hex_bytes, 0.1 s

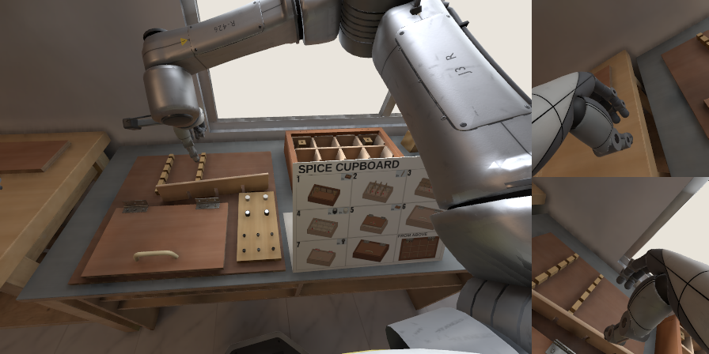R -196 355 458, -2 100 10, -20 -10 97, 72, tips 12 7 134, 26 95 135, 6 95 135, -11 43 71. L -630 364 298, 0 100 0, 31 0 -95, 24, tips 15 -30 134, 26 -70 135, 6 -70 136, -11 -44 71. Base. Head -13 46. Camera 586, 0 72 69, 100 0 0

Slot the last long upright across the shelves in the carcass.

8037E48F08008008007D18068348018007CE7FC8007D0800800800800800800800800800800C45800800800800800800800800800800800800800800800800800
